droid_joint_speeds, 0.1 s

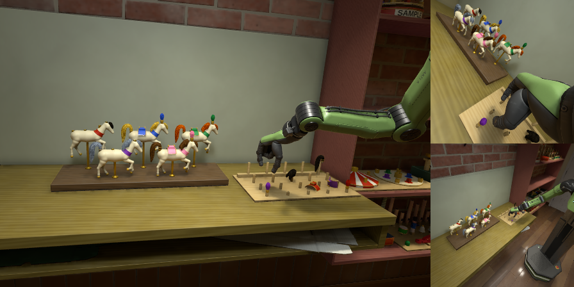R joints -9 39 108 -75 61, 427 -435 107, 3 -11 -99, 68 -73 10, 25, tips 15 19 124, 15 75 125, 6 43 74, -10 41 66. Torso joints 811. Base. Camera 554 525 412, 5 -97 -25, -100 -7 7

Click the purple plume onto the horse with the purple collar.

[-0.10, -0.08, -0.02, 0.20, -0.08, 0.74, 0.000, 0.000, 0.000, 0.000, 0.000, 0.000, 0.000, 0.000, 0.000, 0.000, 0.000, 0.000, 0.000, 0.000, 0.000, 0.00]
